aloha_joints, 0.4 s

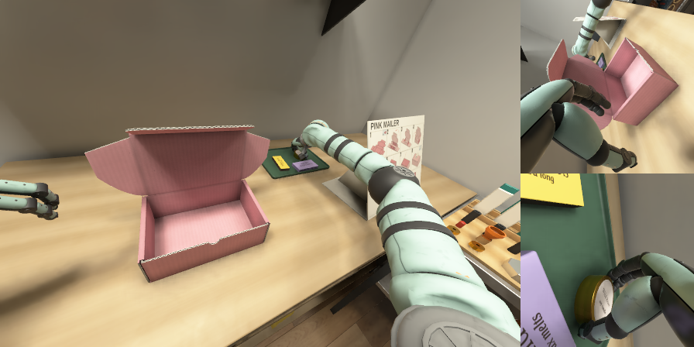R joints 81 77 -63 53 79 -55 7, 691 -610 21, 3 -55 -83, 100 6 0, 53, tips 13 5 105, 18 71 105, 4 70 105. L joints 84 77 -35 119 131 -73 -5, 484 119 168, 28 -17 -95, -5 98 -19, 61, tips 12 -3 104, 18 -76 105, 3 -76 105. Torso joints 124. Base. Head -32 22. Camera 231 -50 390, 64 -49 -60, -51 -85 16
[1.464, 1.342, -0.606, 2.081, 2.285, -1.268, -0.096, 0.76, 0.012, -0.003, 0.104, 0.018, -0.076, 0.105, 0.003, -0.076, 0.105, 1.416, 1.345, -1.101, 0.933, 1.385, -0.955, 0.118, 0.66, 0.013, 0.005, 0.105, 0.018, 0.071, 0.105, 0.004, 0.070, 0.105, 0.124, 0.000, 0.000, 0.000, -0.561, 0.390]

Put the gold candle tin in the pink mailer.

[1.463, 1.343, -0.605, 2.082, 2.285, -1.268, -0.096, 0.76, 0.012, -0.002, 0.104, 0.018, -0.077, 0.105, 0.003, -0.076, 0.105, 1.448, 1.359, -1.087, 0.941, 1.407, -1.005, 0.111, 0.46, 0.014, 0.030, 0.101, 0.017, 0.053, 0.103, 0.004, 0.060, 0.103, 0.124, 0.000, 0.000, 0.000, -0.560, 0.391]
